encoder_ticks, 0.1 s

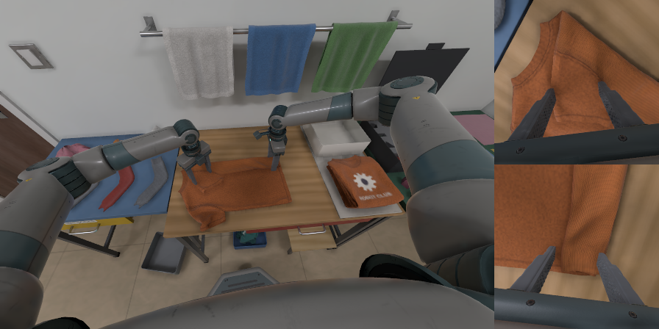R joints 86 34 -114 91 85 -63 -29, 629 -218 33, 0 0 -100, 100 -4 0, 73. L joints 66 27 -83 93 68 -86 -74, 604 116 32, 0 0 -100, 65 -76 0, 75. Torso joints 752. Base. Camera 131 -13 690, 60 -10 -79, -17 -99 0
3025,2438,747,3083,3018,1326,1719,73,2795,2360,1098,3109,2823,1067,1202,75,752,0,0,2048

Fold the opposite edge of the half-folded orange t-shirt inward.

3036,2444,751,3099,3021,1317,1725,69,2801,2366,1103,3130,2825,1057,1221,72,752,0,0,2048
